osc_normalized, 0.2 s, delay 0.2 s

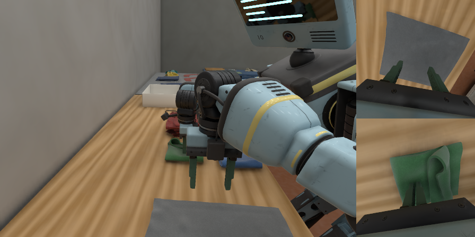R 482 -100 37, 0 -6 -100, 0 -100 6, 5. L 430 310 152, 1 -1 -100, -100 0 -1, 65. Base. Camera 493 764 441, 2 -95 -30, -100 -3 2

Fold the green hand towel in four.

[0.001, -0.001, -0.010, 0.000, 0.000, 0.000, 0.86, 0.000, 0.000, 0.000, 0.000, 0.000, 0.000, -0.18, 0.000, 0.000, 0.000]
